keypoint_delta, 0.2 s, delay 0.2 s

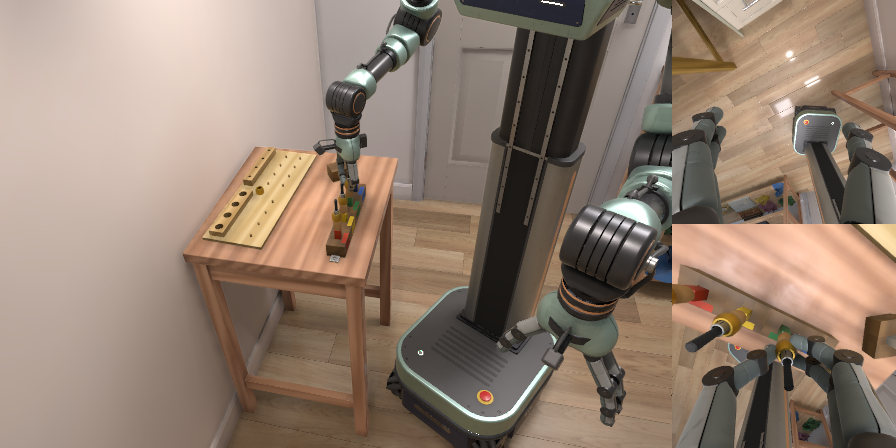R -10 741 1036, -1 100 3, -26 -3 96, 11, tips 0 -14 145, 12 14 146, -12 12 146. L 256 597 375, 0 100 0, -72 0 69, 126, tips 0 75 145, 12 -74 147, -12 -74 147. Base. Camera 850, -4 65 76, 100 6 0

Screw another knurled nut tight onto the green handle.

R495500499491499511522500489t500520491i500482493m500485494 L500500500500500500500500500 B500500500
